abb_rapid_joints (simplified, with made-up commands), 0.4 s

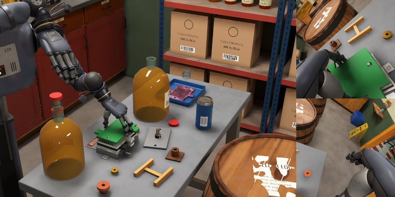R joints 116 13 -80 96 -100 98 -99, 494 34 459, 0 0 -100, 100 0 0, 96, tips 15 -12 123, 21 106 124, 4 106 125, -13 107 122, -28 104 102. L joints -13 29 -1 137 6 -89 35, 393 309 85, 1 5 -100, -95 -31 -2, 92, tips 14 7 124, 24 -99 125, 6 -100 125, -10 -43 56, -22 -42 51. Torso joints 817. Camera 1517 -562 987, -65 60 -47, 68 73 0
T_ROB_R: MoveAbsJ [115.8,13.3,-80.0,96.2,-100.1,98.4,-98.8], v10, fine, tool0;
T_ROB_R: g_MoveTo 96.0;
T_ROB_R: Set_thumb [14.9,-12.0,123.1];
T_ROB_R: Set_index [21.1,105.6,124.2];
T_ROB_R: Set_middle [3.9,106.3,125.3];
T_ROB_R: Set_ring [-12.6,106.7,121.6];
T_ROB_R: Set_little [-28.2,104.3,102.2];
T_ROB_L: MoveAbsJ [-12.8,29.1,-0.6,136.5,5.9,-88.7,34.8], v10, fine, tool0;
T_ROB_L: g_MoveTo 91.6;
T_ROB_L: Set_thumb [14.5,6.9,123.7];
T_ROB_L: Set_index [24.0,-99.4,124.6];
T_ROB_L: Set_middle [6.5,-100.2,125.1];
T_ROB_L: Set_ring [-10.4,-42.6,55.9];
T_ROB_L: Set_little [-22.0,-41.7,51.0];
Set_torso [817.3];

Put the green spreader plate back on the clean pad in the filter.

T_ROB_L: MoveAbsJ [-13.2,28.9,-0.7,136.0,5.6,-87.8,34.9], v10, fine, tool0;
T_ROB_L: g_MoveTo 76.6;
T_ROB_L: Set_thumb [15.7,-8.3,125.6];
T_ROB_L: Set_index [23.4,-90.1,126.0];
T_ROB_L: Set_middle [6.3,-94.9,125.7];
T_ROB_L: Set_ring [-10.6,-42.8,55.8];
T_ROB_L: Set_little [-21.3,-40.9,51.6];
